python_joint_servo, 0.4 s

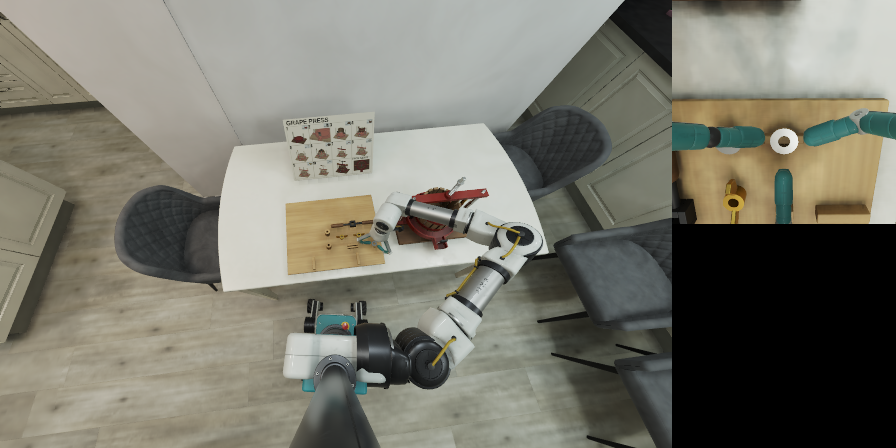R joints 107 48 -118 112 -91 69 83, 455 -165 775, 0 0 -100, -93 36 0, 36, tips 0 -24 167, 21 12 168, -21 12 168. Torso joints 271. Base. Camera 127 -5 1772, 39 2 -92, 4 -100 0
arm.servo_j([1.860, 0.841, -2.053, 1.953, -1.589, 1.213, 1.456])
arm.gripper.move(0.036)
arm.move_thumb(0.000, -0.024, 0.167)
arm.move_index(0.021, 0.012, 0.168)
arm.move_middle(-0.021, 0.012, 0.168)
torso.move(0.271)
base.move(0.000, 0.000, 0.000)

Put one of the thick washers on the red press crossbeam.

arm.servo_j([1.831, 0.834, -2.060, 1.943, -1.616, 1.190, 1.462])
arm.move_thumb(0.000, -0.024, 0.168)
arm.move_index(0.022, 0.012, 0.167)
